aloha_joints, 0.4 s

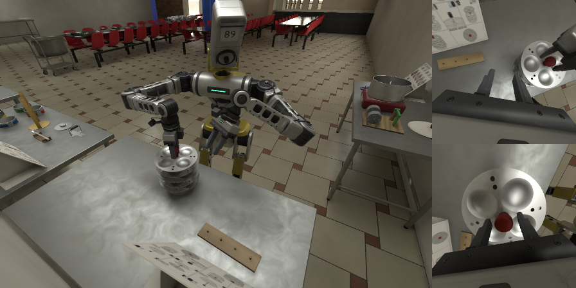R joints 88 30 -80 101 -90 99 144, 429 -90 199, 1 0 -100, -96 -29 0, 55. L joints 73 40 -50 119 -108 92 30, 456 95 284, 44 -35 -83, -63 -78 0, 40. Torso joints 414. Base. Camera 1003 310 740, -75 -28 -60, -34 94 -1
[1.269, 0.695, -0.881, 2.074, -1.882, 1.605, 0.521, 0.36, 1.531, 0.519, -1.390, 1.767, -1.579, 1.735, 2.518, 0.50, 0.414, 0.000, 0.000, 0.000]

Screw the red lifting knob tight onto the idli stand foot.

[1.274, 0.693, -0.880, 2.072, -1.878, 1.610, 0.522, 0.36, 1.624, 0.544, -1.396, 1.767, -1.487, 1.760, 2.524, 0.55, 0.412, 0.000, 0.000, 0.000]
